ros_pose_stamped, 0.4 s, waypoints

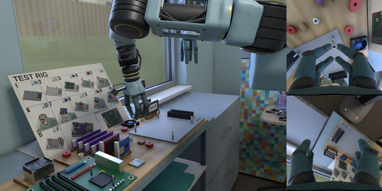R 409 -161 266, 0 0 -100, -55 83 0, 112, tips 19 -66 131, 19 66 131, -19 66 131, -19 -66 131. L 499 103 83, -6 -13 -99, 92 -40 0, 10, tips 19 13 131, 19 -13 131, -19 -9 129, -19 10 129. Base. Camera -5 783 342, 56 -80 -22, -82 -56 -5
right_pose: {position: {x: 0.4094, y: -0.1608, z: 0.2657}, orientation: {x: -0.287, y: 0.958, z: 0.000, w: 0.001}}
right_gripper: {position: 0.1117}
right_thumb: {thumb_x: 0.0186, thumb_y: -0.0659, thumb_z: 0.1311}
right_index: {index_x: 0.0186, index_y: 0.0657, index_z: 0.1312}
right_middle: {middle_x: -0.0186, middle_y: 0.0657, middle_z: 0.1312}
right_ring: {ring_x: -0.0186, ring_y: -0.0657, ring_z: 0.1312}
left_pose: {position: {x: 0.4993, y: 0.1032, z: 0.0832}, orientation: {x: 0.834, y: 0.547, z: -0.059, w: 0.039}}
left_gripper: {position: 0.0099}
left_thumb: {thumb_x: 0.0186, thumb_y: 0.0127, thumb_z: 0.1311}
left_index: {index_x: 0.0186, index_y: -0.0134, index_z: 0.1307}
left_middle: {middle_x: -0.0186, middle_y: -0.0087, middle_z: 0.1289}
left_ring: {ring_x: -0.0186, ring_y: 0.0103, ring_z: 0.1294}
base: {forward: 0.0000, left: 0.0000, turn_left: 0.000}

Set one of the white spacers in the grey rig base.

right_pose: {position: {x: 0.4093, y: -0.1609, z: 0.2657}, orientation: {x: -0.287, y: 0.958, z: 0.000, w: 0.001}}
right_thumb: {thumb_x: 0.0186, thumb_y: -0.0658, thumb_z: 0.1312}
left_pose: {position: {x: 0.4956, y: 0.1043, z: 0.0733}, orientation: {x: 0.837, y: 0.543, z: -0.060, w: 0.038}}
left_gripper: {position: 0.0000}
left_thumb: {thumb_x: 0.0186, thumb_y: 0.0079, thumb_z: 0.1293}
left_index: {index_x: 0.0186, index_y: -0.0069, index_z: 0.1283}
left_middle: {middle_x: -0.0186, middle_y: -0.0092, middle_z: 0.1288}
left_ring: {ring_x: -0.0186, ring_y: 0.0103, ring_z: 0.1289}
base: {forward: -0.0001, left: -0.0001, turn_left: 0.000}
